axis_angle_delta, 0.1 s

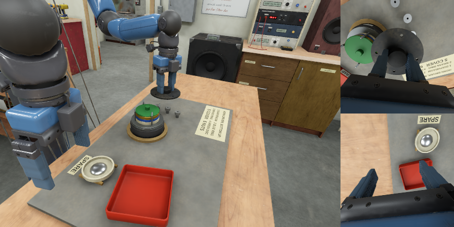R 439 -464 1029, 0 0 -100, 0 100 0, 94. L 538 -36 1002, 0 -1 -100, 66 75 -1, 40. Base. Camera 655 -673 1287, -12 84 -52, 98 18 7

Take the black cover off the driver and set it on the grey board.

right position: 0.0 0.0 0.0
left position: 2.3 4.7 0.1; rotation: 0.05 -0.06 1.00 6.0; gripper: 3.0
base: 0.0 0.0 0.0
